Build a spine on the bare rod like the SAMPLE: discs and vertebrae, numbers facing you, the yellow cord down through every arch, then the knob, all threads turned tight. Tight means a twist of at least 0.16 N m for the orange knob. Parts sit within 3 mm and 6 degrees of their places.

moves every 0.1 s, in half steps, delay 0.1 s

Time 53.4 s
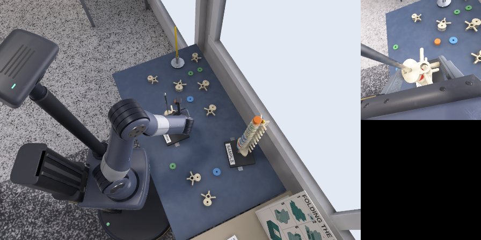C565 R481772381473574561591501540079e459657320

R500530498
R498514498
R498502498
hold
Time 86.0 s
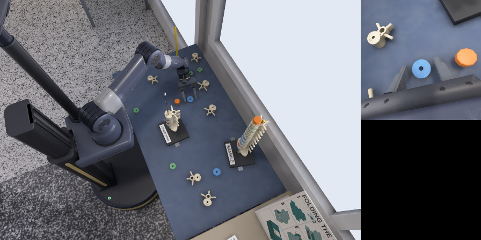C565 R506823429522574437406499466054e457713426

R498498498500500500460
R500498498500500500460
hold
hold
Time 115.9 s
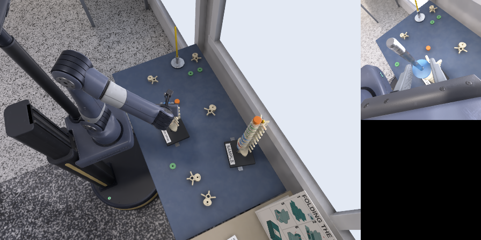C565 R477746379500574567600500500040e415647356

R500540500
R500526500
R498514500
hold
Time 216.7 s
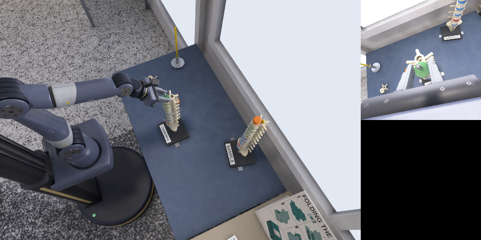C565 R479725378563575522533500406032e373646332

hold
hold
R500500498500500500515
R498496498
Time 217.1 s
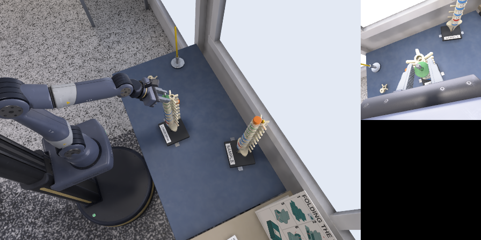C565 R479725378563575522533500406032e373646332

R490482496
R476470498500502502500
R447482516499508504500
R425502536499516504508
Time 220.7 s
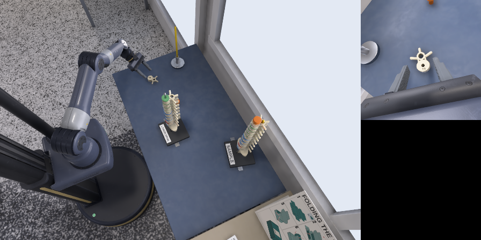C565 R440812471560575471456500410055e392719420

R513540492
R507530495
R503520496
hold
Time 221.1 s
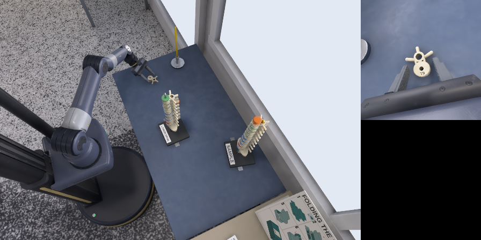C565 R443821470560575470456500410055e394725421

R498502498
hold
R498498498500500500460
R500498498500500500460
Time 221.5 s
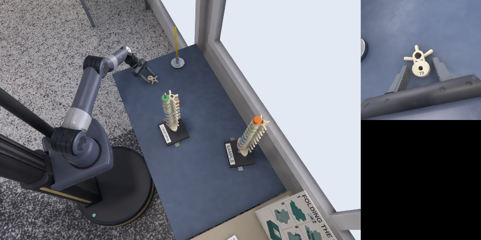C565 R443823469560575471456500410055e394726421

R500498498500500500460
R500498498500500500460
R498498498500500500490
R498498498500500500490
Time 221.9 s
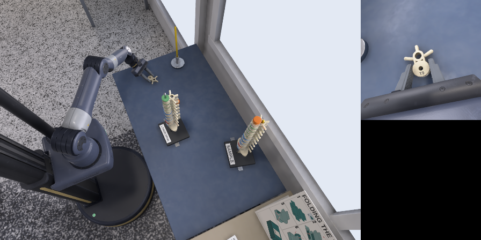C565 R443823469560575470456500410036e394726421

R498498498500500500490
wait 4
R501478496
R503456492
R509430479502494500500
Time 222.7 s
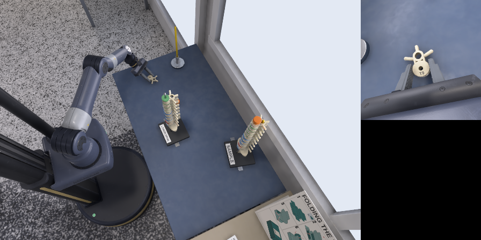C565 R443820469560574471456500410036e394725421

R514414466502490502500
R518402454502486502500
R521406449500486502500
R521408445500484502500
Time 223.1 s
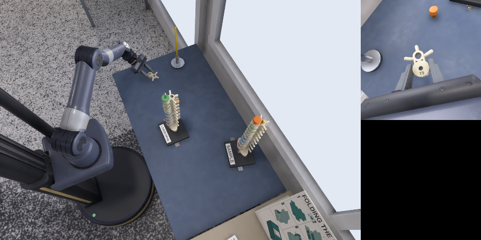C565 R447802462561576477464500407036e395704415

R521410443499484504500
R524410441499484504500
R524412441502482502500
R524412441502482502500
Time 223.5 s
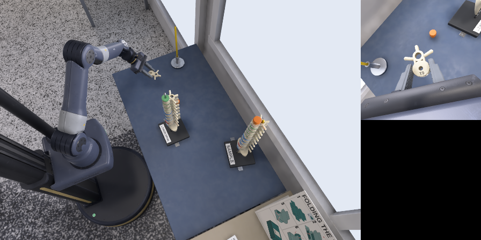C565 R452783450562577485476500403036e397682402

R524414439500482502500
R524414439500484502500
R524412437500484502500
R522414437500482502500
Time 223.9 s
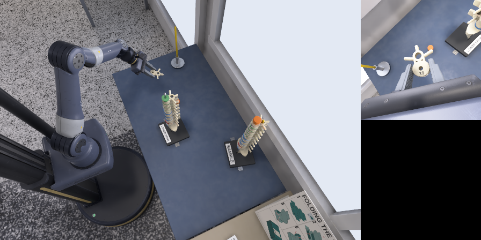C565 R457764437562578494489500401036e396665384

R522416437500482500500
R524416437500482500500
R525416435500482500500
R525418433500482500500
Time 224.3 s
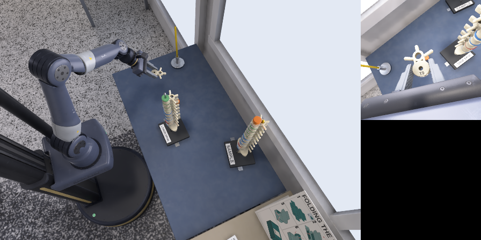C565 R463746424562579503504501400036e392653364

R523418431500482498500
R524422429498484498500
R524424427498484498500
R527428423500482498500
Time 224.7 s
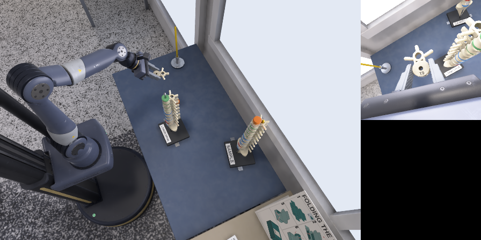C565 R468729410561578511517500401036e385647346

R527434421501482496500
R526440417501482496500
R526446415501482496500
R525456421501484496500
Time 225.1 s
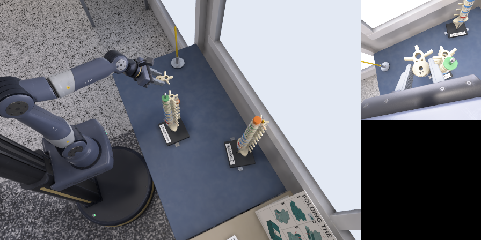C565 R474715392561577520530501405036e374646333

R521470431499486496500
R515486448499490496500
R509500467501494496500
R505504483
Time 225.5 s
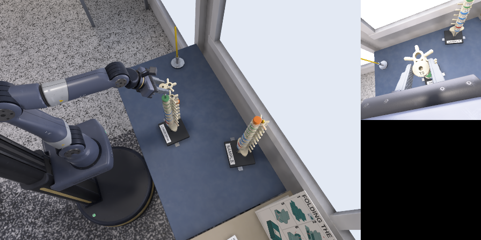C565 R478710379561575526539501408036e368646330

hold
hold
hold
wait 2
R500502502
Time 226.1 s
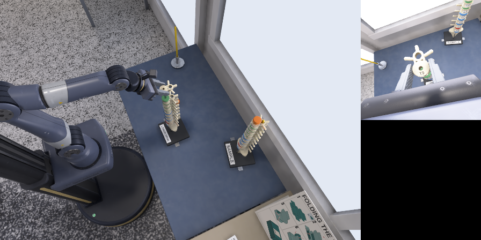C565 R479710378561574527539501408036e367646330

hold
hold
hold
R500510498498500502500
R502520498
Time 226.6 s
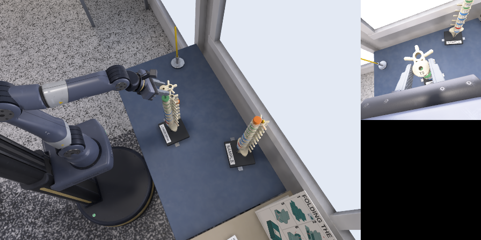C565 R479711378561574527539501408036e367646330

R502524498
R500524498
R500530500
R500538500
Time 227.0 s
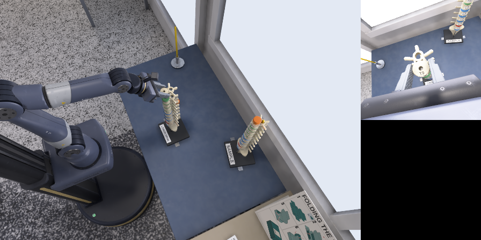C565 R479716378561575526539500408036e369646330

R500536498
R498526498
R500512498
R500504500
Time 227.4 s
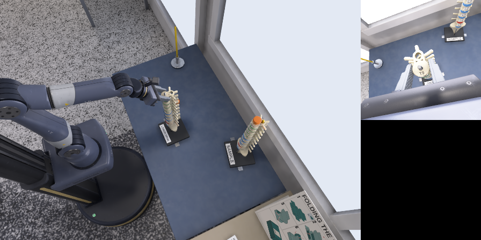C565 R479723378561575526539500408036e372646331

hold
hold
R500500498500498500513
hold
hold
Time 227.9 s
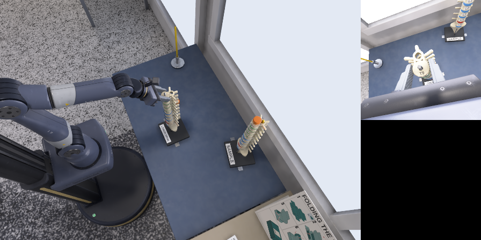C565 R479723378561575526540500408041e372646332

hold
R498496498
R491482494
R480464497
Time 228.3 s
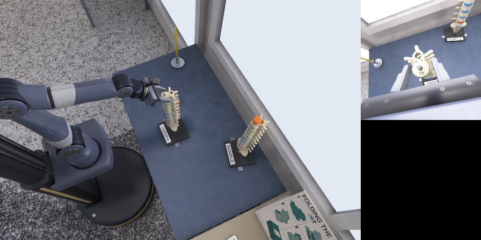C565 R479723378561575526540500408049e372646332

R471448518500496500500
R468440546500490500492
R478452575500484500500
R492472600500480500500
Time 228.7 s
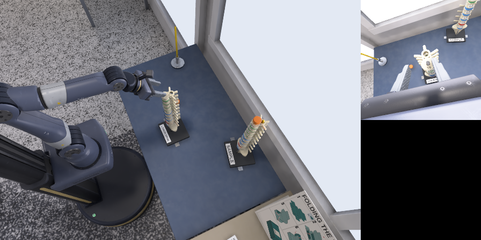C565 R473713382560575528543500410047e366646328

R504490612500480500500
R508502611502480500500
R510512611502480500500
R510518611502482500500
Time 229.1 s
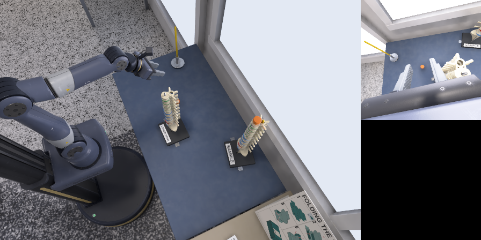C565 R473710405555575536556500417041e375646333

R511522607500482500500
R513526607500482500500
R515528606502484500500
R515528608502484500500
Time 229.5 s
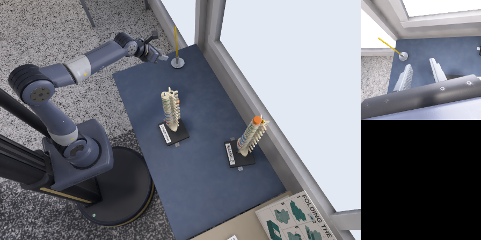C565 R475714429550576543566499425041e388648346

R513528605502484500500
R514530604502484500500
R514532604500486500500
R514532604502486498500
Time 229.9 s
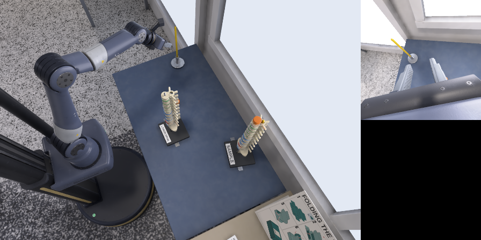C565 R477721453544576549574500433041e399654361

R514532604502486498500
R514530602502486498500
R514532602502486498500
R514534600502486500500
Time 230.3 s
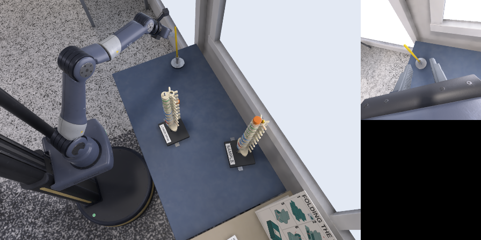C565 R480728475539575553581500441041e408665378

R514532587502488500500
R513530571502490498500
R510524550
R507518530
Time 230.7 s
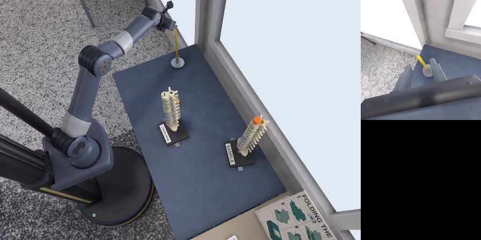C565 R483736495534575556586500448041e415681392

R504508511502498500500
hold
hold
hold
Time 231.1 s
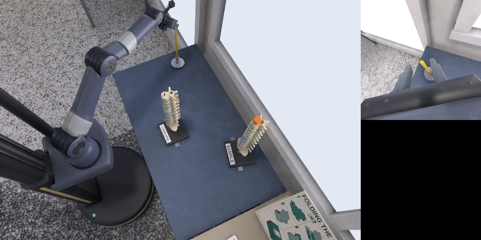C565 R484739499533575557586500450041e417686395

hold
hold
R499496496
R497494495
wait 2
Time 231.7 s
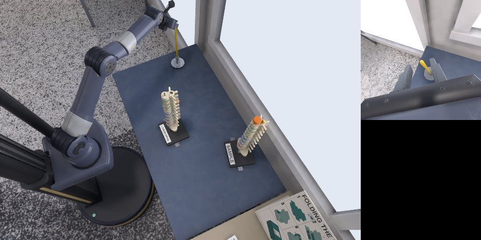C565 R484738499533575558586500450041e417685395

hold
R507510509
R513522520
R515534523
R511536518500500498500
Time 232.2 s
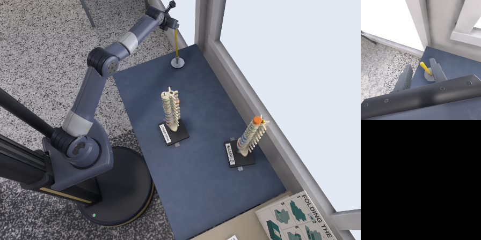C565 R485741501533575557586500450041e418690397

R507532509
R501522504
R500508498
hold
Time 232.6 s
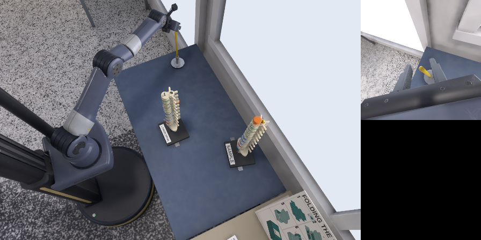C565 R487748505534575557586500450041e420696400

hold
R498498498500500500460
hold
hold
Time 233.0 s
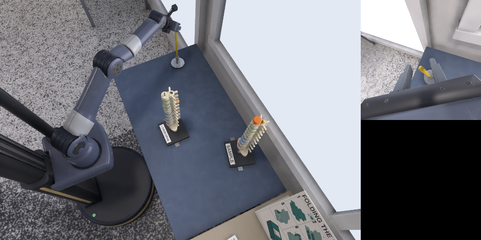C565 R487748505534575557586500450040e420696400

hold
hold
hold
hold
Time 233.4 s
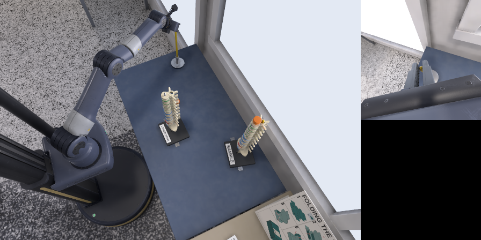C565 R487748505534575557586500450010e420696400

hold
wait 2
R498478498
R498454498
R499422496
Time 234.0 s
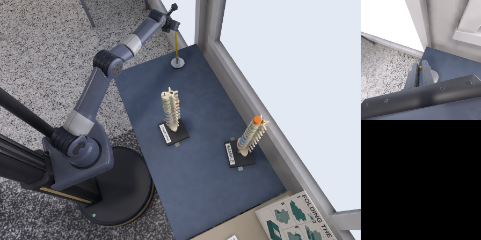C565 R487746505534575557586500450009e420696400

R499402492
R500394476502504500500
R497402457502508500500
R496406439500510500500
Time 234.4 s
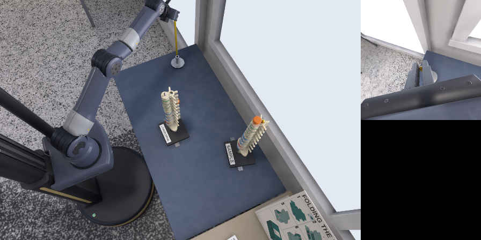C565 R487726502535575557585500448009e420693399

R496416424500510500500
R495422416500512500500
R496424412500514500500
R496426412500514500500
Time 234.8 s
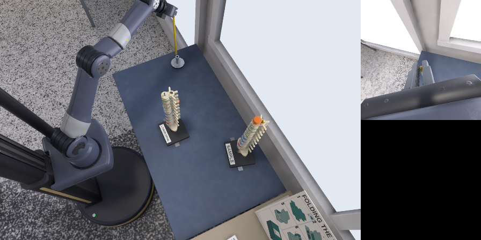C565 R486708486539574554581500441009e414676387

R496428412498514500500
R496428410498514500500
R496428410500514500500
R498430411500514500500
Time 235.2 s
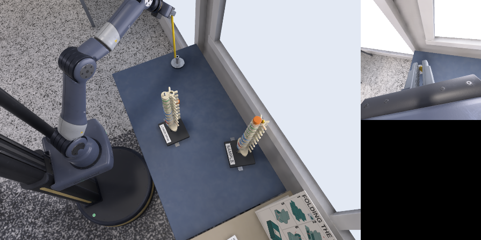C565 R486693467545574550574500433009e408663374

R498428411500514500500
R496428410500516500500
R496430410500516502500
R497432408500514500500
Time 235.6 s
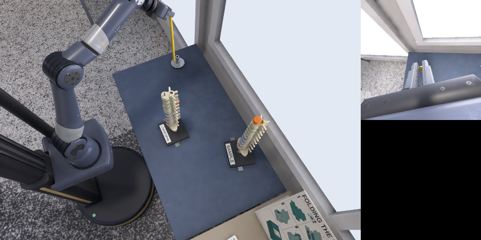C565 R486677448550574544566500425009e402655363

R499432407500514500500
R497432406500516500500
R499434409498516500500
R499436407498516500500
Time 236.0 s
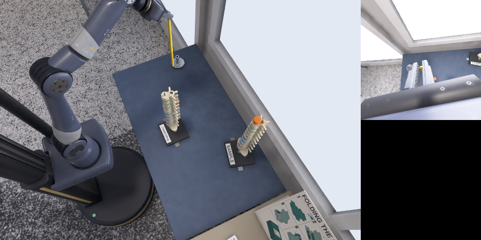C565 R486663429555574539558500418009e396651353

R497436404500516500500
R498440402500516500500
R498446400500516500500
R499450396500516500500
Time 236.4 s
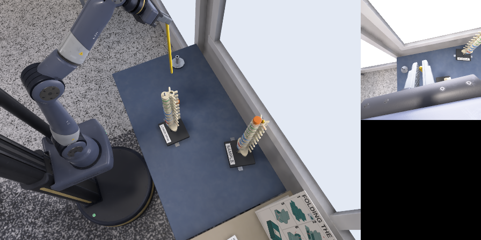C565 R486650409559575532548500412009e393649347

R497454396500516500500
R497464406500516500500
R499474421500514500500
R499488441498510500500
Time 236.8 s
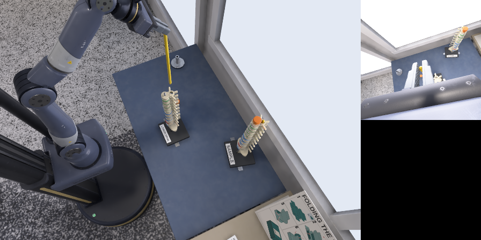C565 R486641388562574525537501407009e389647341

R500502464498506500500
R499504482
hold
hold
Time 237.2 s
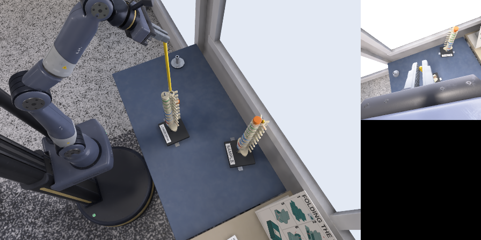C565 R486641381563574522534500406009e387647338

hold
R500500500
hold
R500502500
R500502500
R500500500
hold
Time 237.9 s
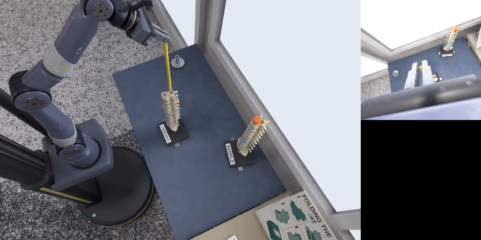C565 R486641381563574522534500406009e387647338

hold
R499506496502500498500
R499514494504500499500
R499518494
R498518498
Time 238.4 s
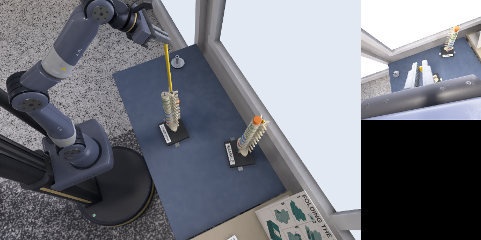C565 R486643381563574524534501406009e385646337

R500518498
R498518498
R498524498
R500530498
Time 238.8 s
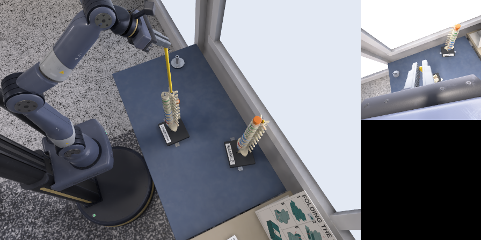C565 R486647381563574524534501406009e382646336

R500546498
R498564498
R498574498
R498576498
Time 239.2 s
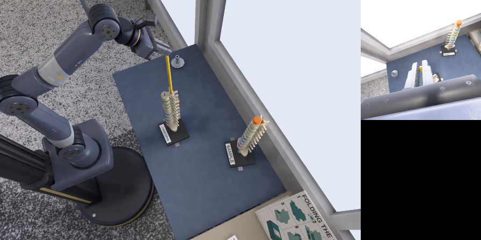C565 R486657381563574524534501406009e377646334

R500578498
R500576498
R498578500
R498576500
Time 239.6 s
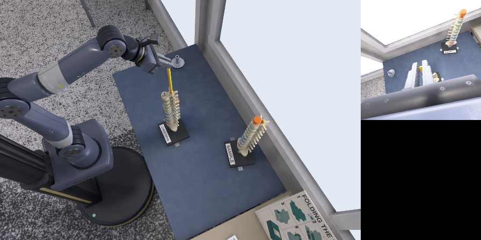C565 R486674381563574524534501406009e373646332

R498576498
R500576498
R500576498
R498578500
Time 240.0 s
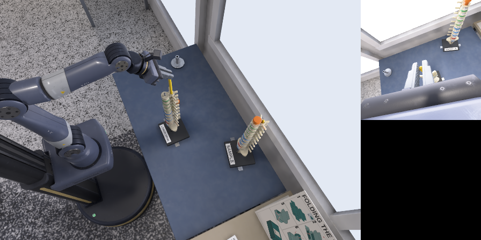C565 R486691381563574524534501406009e371646331

R498576500
R500576498
R500572498
R498560498
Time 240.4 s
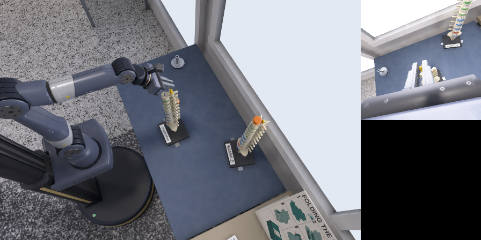C565 R486708381563574524534501406009e373646332

R498546498
R500530498
R500514498
hold
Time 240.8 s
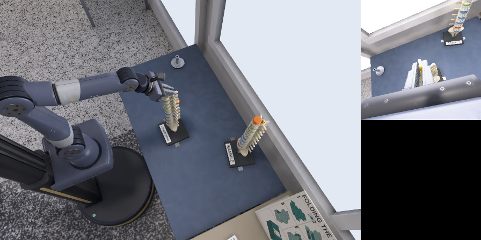C565 R486718380563574524534501406009e376646333

R498500500
hold
R500500498500500500510
hold
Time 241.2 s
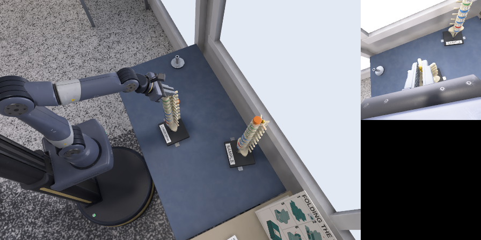C565 R485719381563574524534501406009e376646334

R500496498498500500500
R500480500
R499464506498498500500
R504466535497482508500
